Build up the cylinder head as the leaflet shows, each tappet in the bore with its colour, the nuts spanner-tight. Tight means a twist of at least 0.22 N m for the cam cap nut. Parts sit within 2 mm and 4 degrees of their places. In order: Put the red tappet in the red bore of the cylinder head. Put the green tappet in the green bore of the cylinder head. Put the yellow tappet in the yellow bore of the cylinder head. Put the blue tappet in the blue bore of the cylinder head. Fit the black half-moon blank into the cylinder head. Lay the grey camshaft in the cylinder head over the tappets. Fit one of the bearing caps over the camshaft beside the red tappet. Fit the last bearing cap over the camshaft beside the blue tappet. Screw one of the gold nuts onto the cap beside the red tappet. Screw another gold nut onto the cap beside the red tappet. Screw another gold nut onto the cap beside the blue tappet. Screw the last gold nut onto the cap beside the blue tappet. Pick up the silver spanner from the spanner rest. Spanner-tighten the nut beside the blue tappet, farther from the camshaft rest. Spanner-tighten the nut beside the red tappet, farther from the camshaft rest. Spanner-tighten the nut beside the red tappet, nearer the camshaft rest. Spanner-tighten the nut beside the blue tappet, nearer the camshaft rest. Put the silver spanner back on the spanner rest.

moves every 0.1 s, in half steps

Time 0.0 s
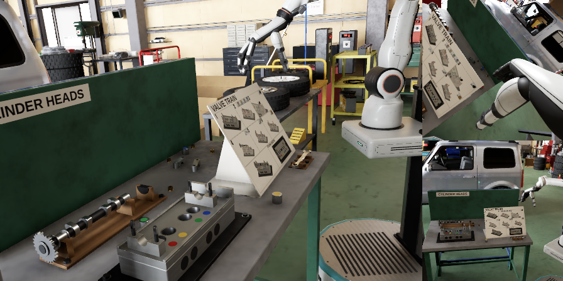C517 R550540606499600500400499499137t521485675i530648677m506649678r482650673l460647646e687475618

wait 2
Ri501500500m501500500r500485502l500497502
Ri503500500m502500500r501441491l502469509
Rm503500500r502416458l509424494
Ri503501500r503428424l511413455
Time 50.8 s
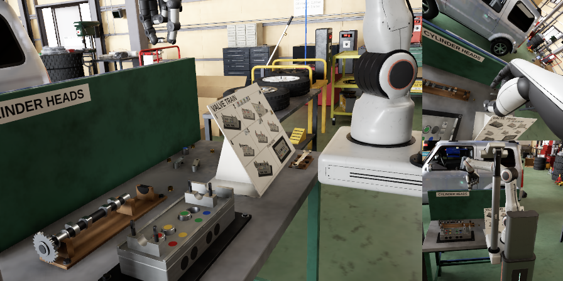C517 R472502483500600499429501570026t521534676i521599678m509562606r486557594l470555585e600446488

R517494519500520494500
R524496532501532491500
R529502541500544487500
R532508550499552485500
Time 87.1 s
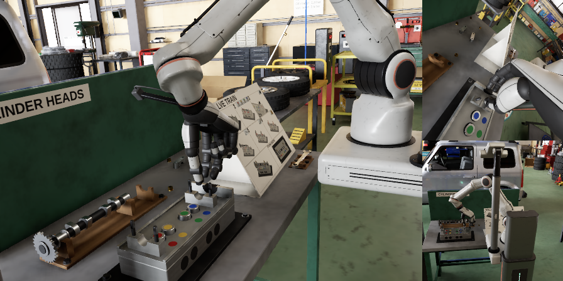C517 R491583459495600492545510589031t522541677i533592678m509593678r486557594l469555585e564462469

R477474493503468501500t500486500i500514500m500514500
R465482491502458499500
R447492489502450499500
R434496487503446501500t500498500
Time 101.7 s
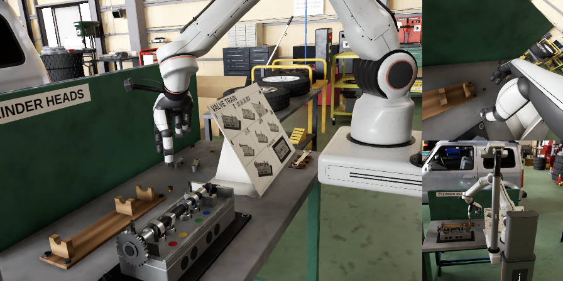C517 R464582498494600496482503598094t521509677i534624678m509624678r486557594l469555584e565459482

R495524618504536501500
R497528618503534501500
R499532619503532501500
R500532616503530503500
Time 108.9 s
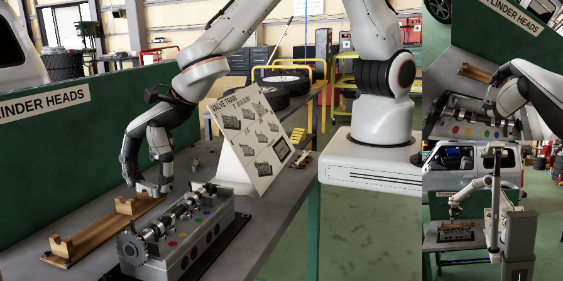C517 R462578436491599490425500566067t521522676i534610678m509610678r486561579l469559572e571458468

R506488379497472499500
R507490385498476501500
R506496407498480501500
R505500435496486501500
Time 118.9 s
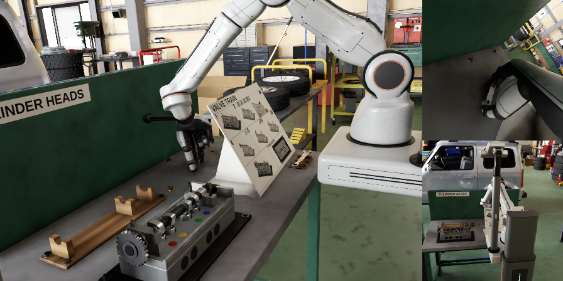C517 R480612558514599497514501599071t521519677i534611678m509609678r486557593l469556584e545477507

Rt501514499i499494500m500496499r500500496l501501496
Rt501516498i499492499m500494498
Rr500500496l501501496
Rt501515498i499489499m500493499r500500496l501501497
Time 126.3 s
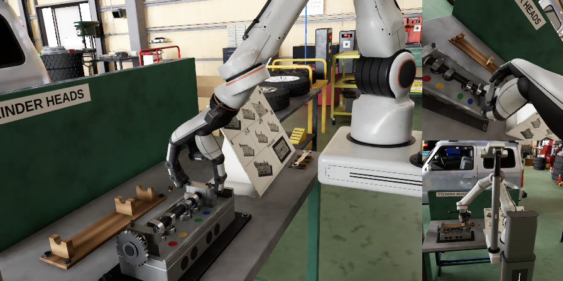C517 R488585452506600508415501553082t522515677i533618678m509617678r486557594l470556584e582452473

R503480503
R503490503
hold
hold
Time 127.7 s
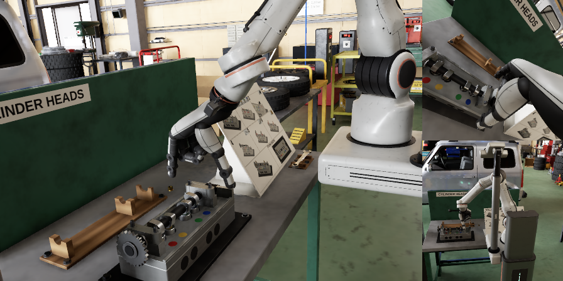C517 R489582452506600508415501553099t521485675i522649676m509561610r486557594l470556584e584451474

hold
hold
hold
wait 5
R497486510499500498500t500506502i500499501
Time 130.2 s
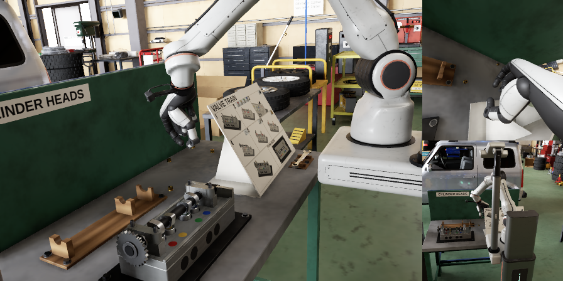C517 R477584516527596502448513585021t523536656i524594656m509561606r486557594l470556584e566458490

R504518585502522499500t501506499i500496500
R508518588502522499500i500497500
R508520588502520499500
R509520586504520499500t500502500
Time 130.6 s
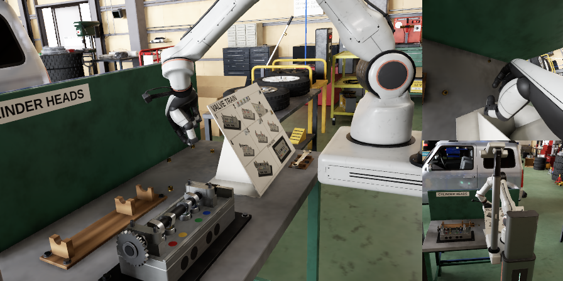C517 R478589537529596497465513593014t524542655i524591657m509561606r486557594l470556584e560462497

R511520585504522499500t500499499i500497499m500501499r500500499
R514520584504522501500t500502498i501494498m500500497r500501497l500500498
R517520585504520501500t500500499i500499500m500501500r500500499l500499500
R518520583504520501500t500501501m500500501r500500501
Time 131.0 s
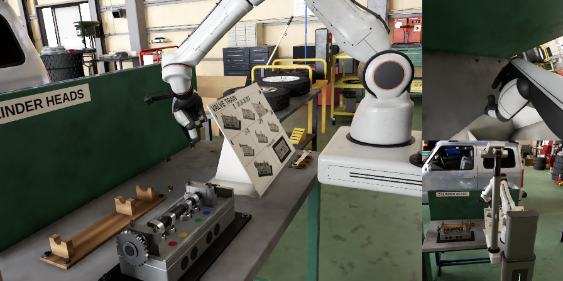C517 R481594556529596494480512597011t524543653i525588656m509562604r486557592l470555583e556467505

R519522584504522501500
R521522584504522501500
R525520583504520501500
R526520582505518502500
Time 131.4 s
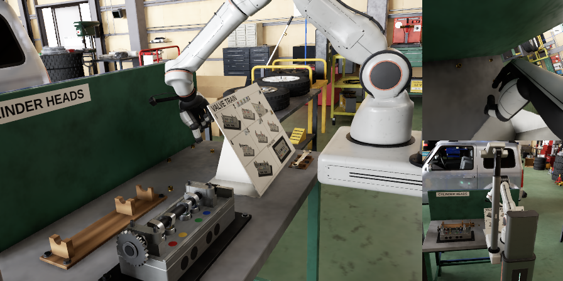C517 R486599574528596491497510599012t524543655i525590657m509562605r486557594l470555584e552472514

R530522579505518502500
R531522578507518502500
R534524573507516502500
R533524565506514500500
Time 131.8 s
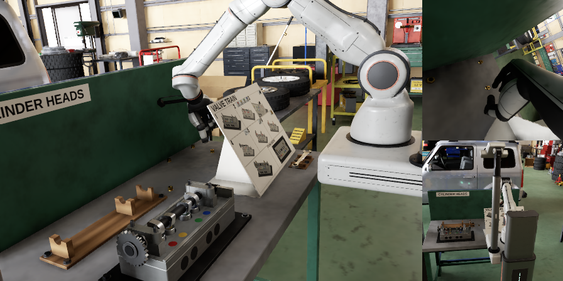C517 R492605591525596490510507599012t524543655i525590657m509562605r486557594l470555584e551477522

R529522553506510500500
R520522533506506500500
R515520518504504501500
R506512506
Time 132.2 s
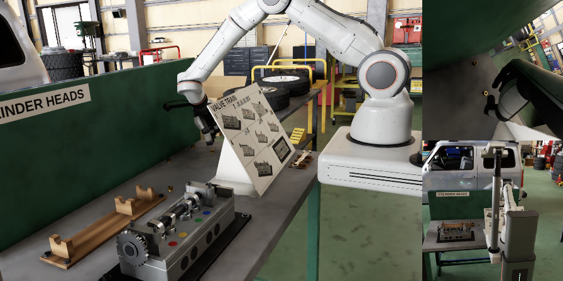C517 R496609598525596492515505599012t524543655i525590657m509562605r486557594l470555584e550481527

hold
R501498497
hold
hold
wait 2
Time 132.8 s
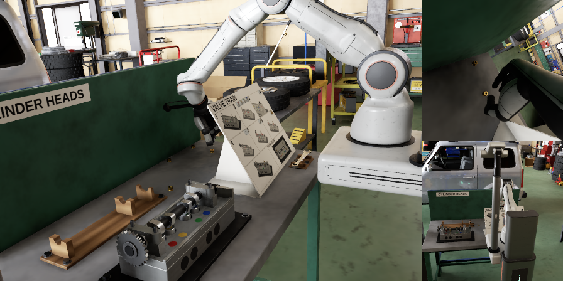C517 R496610598525597492515504599012t524543655i525590657m509562605r486557594l470555584e550482527

hold
R501498497
hold
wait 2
R504514499
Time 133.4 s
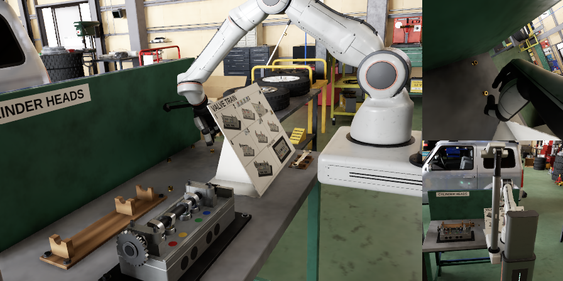C517 R496610597525597492515504599012t524543655i525590657m509562605r486557594l470555584e550481527

R504530499501500502500
R504532499
R502522499
R502518499
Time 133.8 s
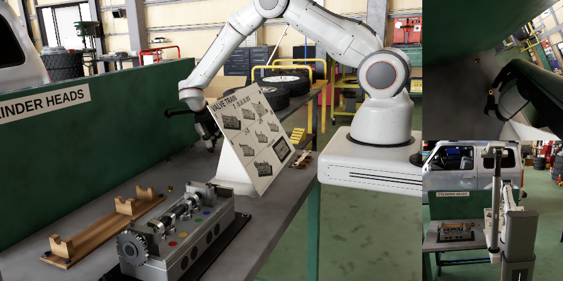C517 R496616597524597492514504599012t524543655i525590657m509562605r486557594l470555584e548484528

R502516499
R502510499
hold
Ri500501501
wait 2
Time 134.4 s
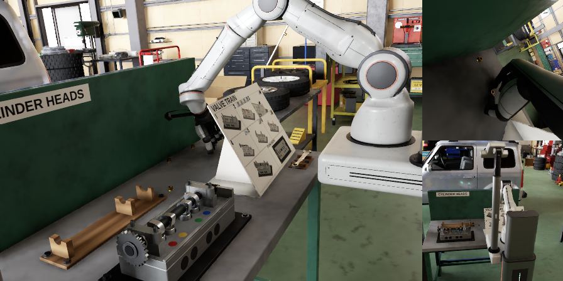C517 R496618598524597493515504599011t524543655i525589656m509562605r486557594l470555584e548485528

Rt500505500i500496501
hold
Rt500505500
Rt500503500i500496501
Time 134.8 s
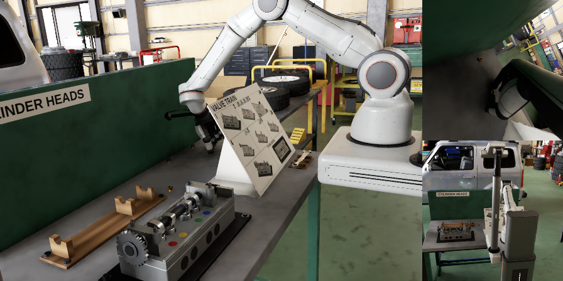C517 R496618598524597493515504599005t524548655i525586656m509561605r486557594l470555584e548485528

Rt500503500i500496501
Ri500496501
Rt500503500i500496501
Rt500504500i500496501
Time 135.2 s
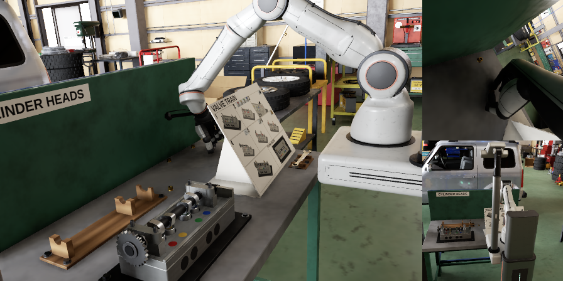C517 R496618598524597493515504599000t524550655i526582656m509561605r486557594l470555584e548485529

Rt500501499i500499500r500500499
Rt501502497i501498498m500500496r500500496l501501497
Rl501501496
Rt501504498i501496499m500500495r500500496
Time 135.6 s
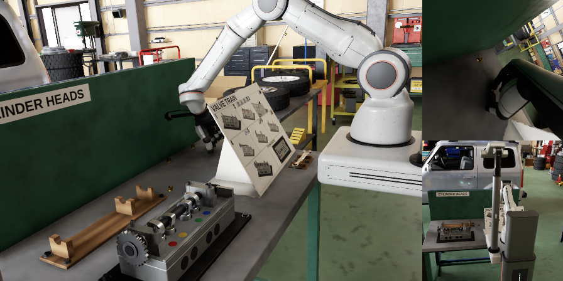C517 R496618598524597493515504599000t525550654i526581655m509562601r486557590l470556581e548486529

Ri500497500m500500495r500500496l501501496
Rr500500496
Rm500500496r500500496l500501497
R503498497m500500496r500501496l500501497
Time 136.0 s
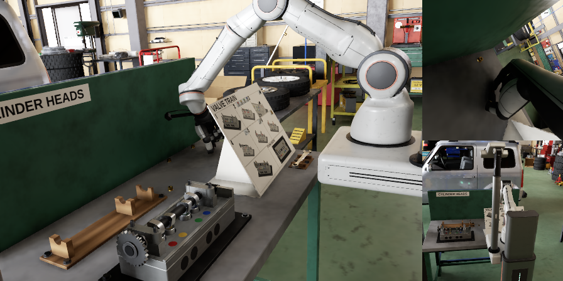C517 R496618598524597493514504599000t525551654i526581655m509562596r486557586l470557577e548485528

R503490497
R498478488500498500500t500503499m500501497r499501497l500501498
R493470473t500502500i500498500m500501499r499502499
R484466448500494500500m500501501r499501501l500500501
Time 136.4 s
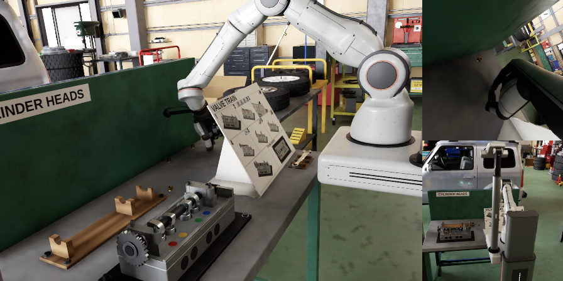C517 R495614593524597493513504599000t525551655i526581657m509563593r486559583l469558575e549483526

R476464419499490498500i500498499m500500503l501499502
R470462400501488497500r500500502
R466464391502486499500
R467468387500482500500
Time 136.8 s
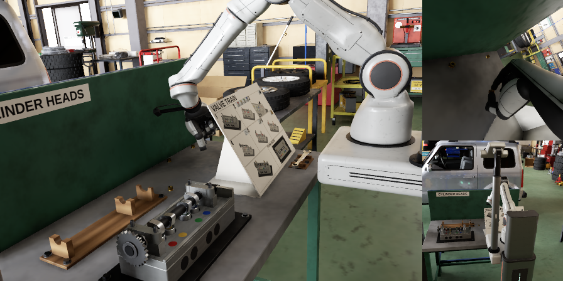C517 R488606572525597497503502600000t525551655i526581656m509562596r486559585l470557577e549475515

R469470386497480499500t500503499i500497499
R468472384497480499500m500500499r500501499
R468472384497478499500t500504498m500500498r500501498l500501499
R471474385497476499500i501496498m500501497r500501497l500501498
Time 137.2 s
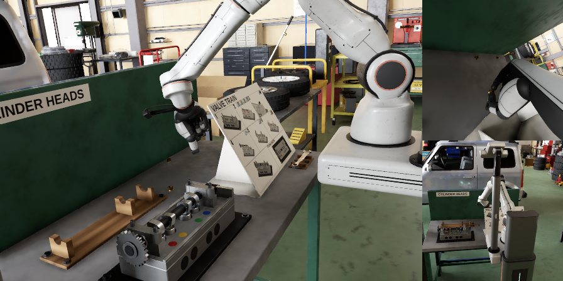C517 R481600546526597502486502599000t524551655i526581657m509562594r486559584l469558576e551470502

R470474383497476499500
R470476383497474499500
R471476385497474499500m500500499
R475478386497472499500
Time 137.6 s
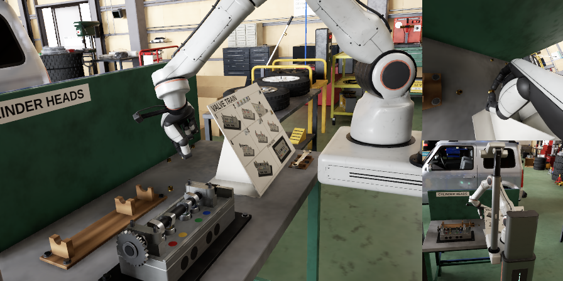C517 R474595521526596507467502594000t524551654i526581656m509563592r486559582l469558575e554467490

R474478384498472501500
R473478380498470501500
R474480382497468499500
R476480381496466499500
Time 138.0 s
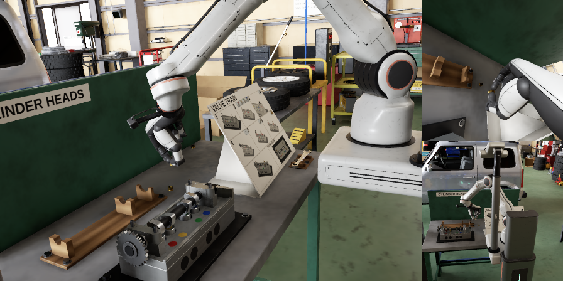C517 R468591495524596514445502584000t524551654i526581656m509563592r486559582l469558575e556466480

R477480381496466501500
R478482383496466501500
R478482383498466501500
R480482382498464501500
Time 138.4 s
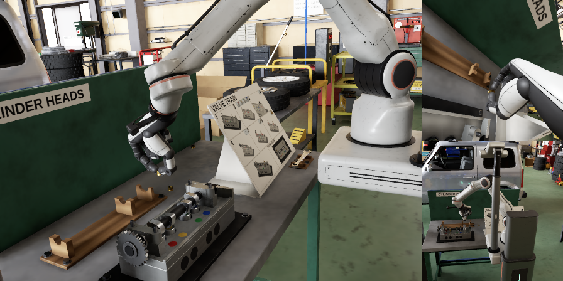C517 R463587469520596519426502567000t524551654i526581656m509563592r486559582l469558575e558466471

R484484381496462499500
R484486381496460499500
R485488378496460501500
R488488379496458501500
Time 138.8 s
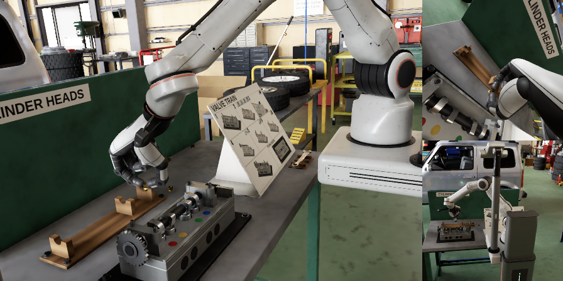C517 R459584443514596524409503542000t524551654i526581656m509563592r486559582l469558575e560467463

R489488383496456499500
R492492386496456499500
R495496389496458501500
R500500409496464501500
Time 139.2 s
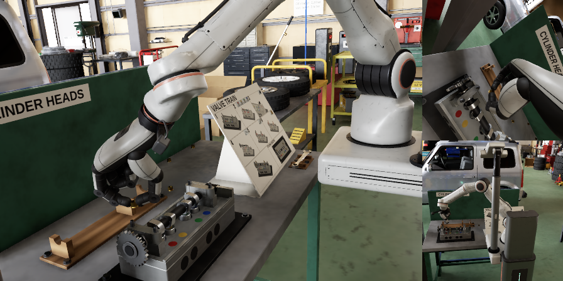C517 R457583418506596527401503511000t524551654i526581656m509563592r486559582l469558575e561470456

R503502435496472499500
R501504466496482499500
R500500487t501503499r499501499l500500499
hold
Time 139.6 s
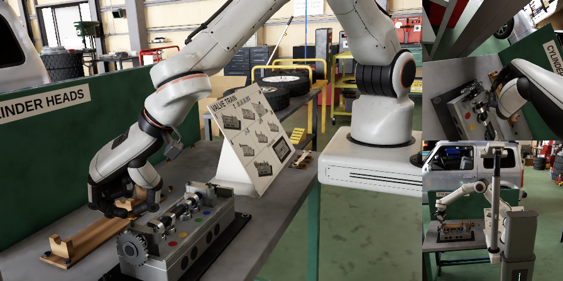C517 R457584411504596526400504500000t524551655i526581656m509563592r486560582l469558574e561471454

Rt501502500l501500500
R501498504498500501500i500497499m500500502r500499502l501500502
R501500502498500501500m500499503r500499503l501499503
Ri500498499m500499504
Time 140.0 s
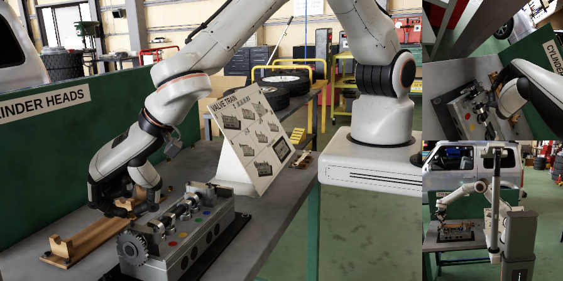C517 R457584411504597525400504500000t525551655i526581656m509563593r485559584l469558576e562470454

R503498501
hold
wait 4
R501498504
hold
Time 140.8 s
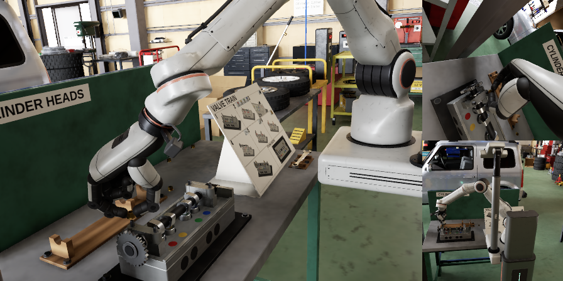C517 R457584412504597525400504500000t525551655i526581656m509562596r485559585l469557577e562470454

hold
R503498501
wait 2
R502502499501498497500
R503506497503496497500
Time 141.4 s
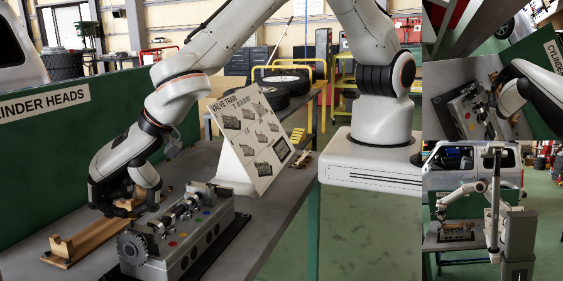C517 R457584412504597526400505499000t525551655i526581656m509562596r485559585l469557577e561470454

R504508499
R502508499
R503508501
R503510501
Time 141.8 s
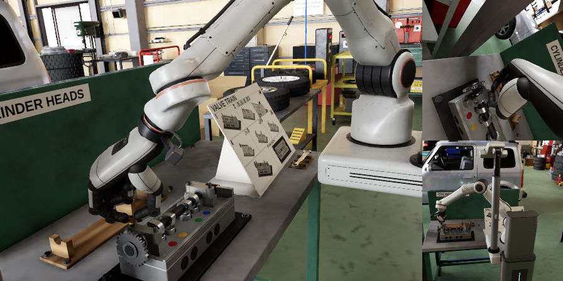C517 R457587411505596526400505498000t525551655i526581656m509562596r485559585l469557577e561472453

hold
hold
R503498501
hold
hold
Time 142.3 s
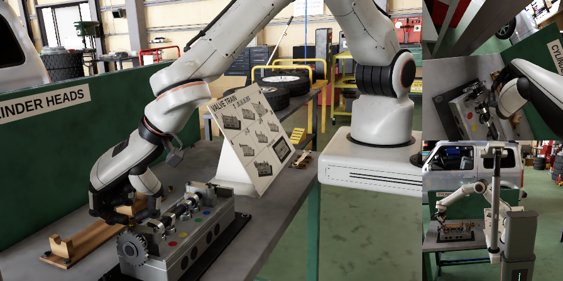C517 R457587411505596526400505498000t525551655i526581656m509562596r485559585l469557577e560472453

R501498504484500503500t500501499i500498499
R502500506470500506500t501500500i500499500
R503500509465502508500t500499500i500501500
R505500509465502508500t500498500i500502500
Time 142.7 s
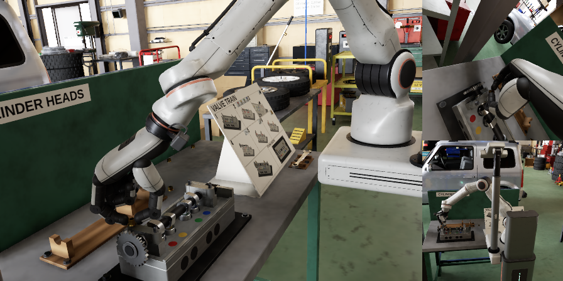C517 R457588411500600506400500498001t525550655i526582657m509562596r485559585l469557577e563467459

R513500506479500505500t500497500i500503500
R521500505t500497500i500503500
R520498516498500501500t500496500i499504499m500500503r500500503l500500502
R512500530m500500506l501499505
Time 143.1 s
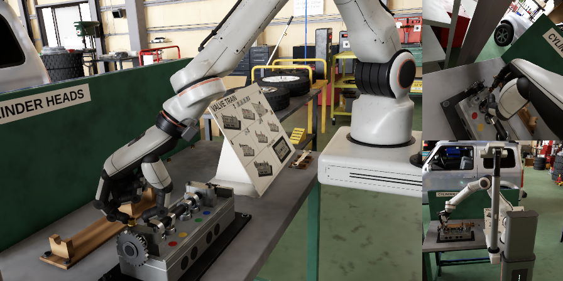C517 R459588413498600500400498498009t525546655i525591658m509562598r486559586l469557578e565464462

R483500525m500500507l501499506
R456498507i500498499m500499505r500500503l501498504
R467498484i500499500m500500503r500500503l500500502
R493500473m499500502r500500503l501500502
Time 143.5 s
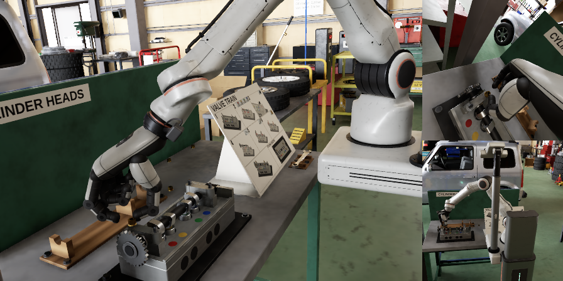C517 R453588413499600500400499498011t521544655i525589656m509561604r486559590l469556583e562466462

R502496463r500500502
R503498459t505503499r500499502l501500501
R524500472t506506498
R547500496t503506498
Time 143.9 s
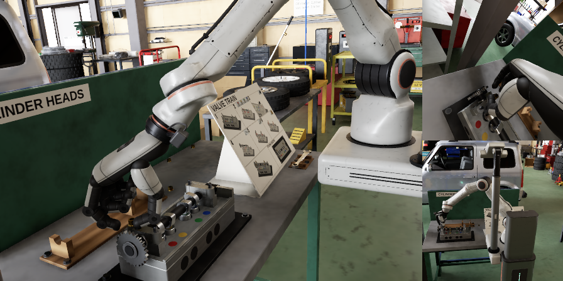C517 R457589407499600500400499498009t525546654i525589656m508561605r486558592l470556585e562467459

R538496518t500501500r500499501
R511496532r500499501
R501500540t499499500i500499500r500499501
R502502548t499499500m500500501
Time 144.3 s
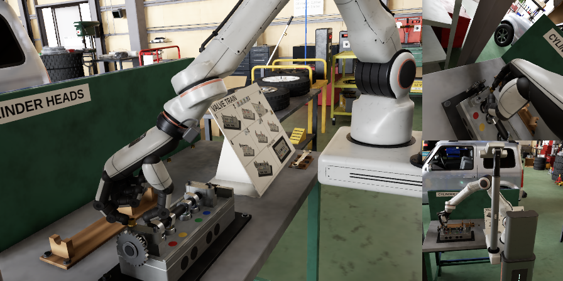C517 R459588413498600500400498498010t525546654i525592658m508562605r486557593l470556585e565464462

R479500531i500495499
R454498508i500495499
R467498484i500498499
R494500470i500499500
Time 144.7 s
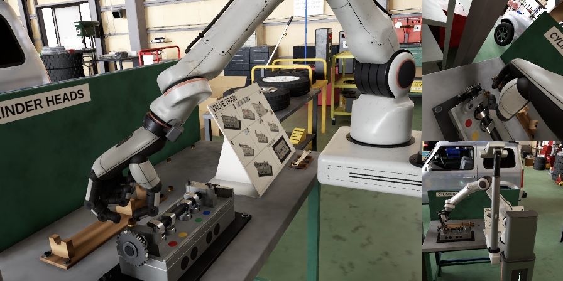C517 R453588414499600500400499498009t523545655i525588657m509561605r486557594l470556585e562466462

R502496463i500501500
R503496459t506502500
R525500470t508505500
R547500494t506506499i500499500
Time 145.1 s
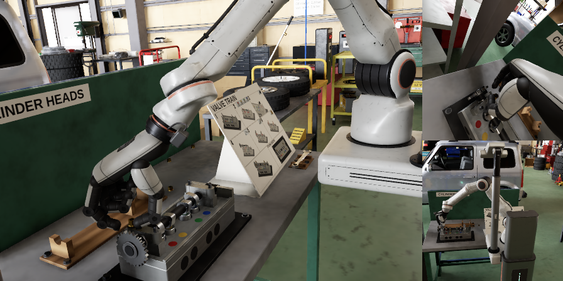C517 R457589407499600500400499498009t525545655i525589657m509561605r486557594l470556585e562467459

R538498518t501501500
R511496532t499500500
R501500540t498499500
R500502549i499499499
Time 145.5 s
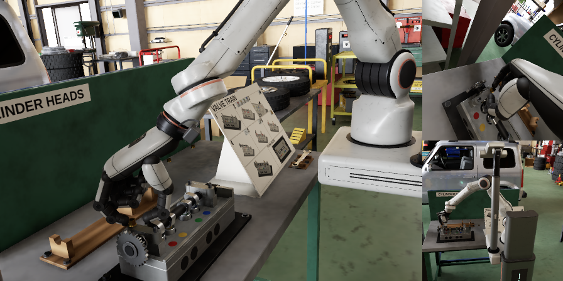C517 R459588412498600500400498498010t525546655i525592658m508561606r486557594l470556585e565464462

R480502533499502498500i500495498
R456498507i500496498
R467498484i500499500
R494498470
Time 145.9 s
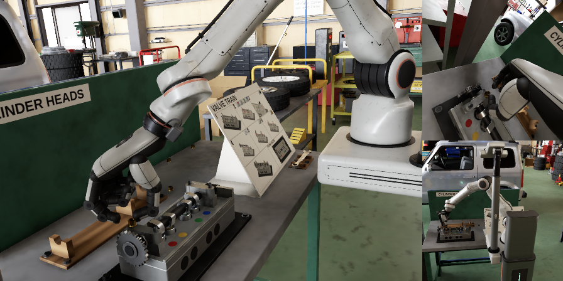C517 R453588413499600500400499498010t522544655i525588657m509561605r486557594l470556585e562466462

R502496463
R503498461
R525500474t505505499
R547498496t503506498
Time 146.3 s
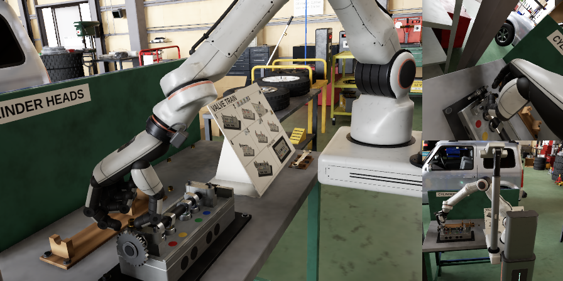C517 R457589407499600500400499498009t525545655i525588657m509561605r486557594l470556585e562467459

R538498517t500502500
R511496532t499500500
R500500542
R501502551i499498499
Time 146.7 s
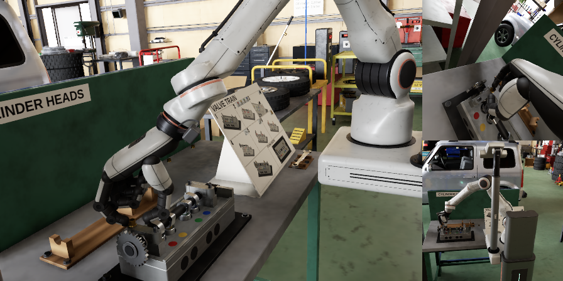C517 R459588412498600500400498498010t525546655i525592658m508561606r486557594l470556585e565464462

R480502533i500495498
R453498506i500496498
R464498483i500499499
R495498472
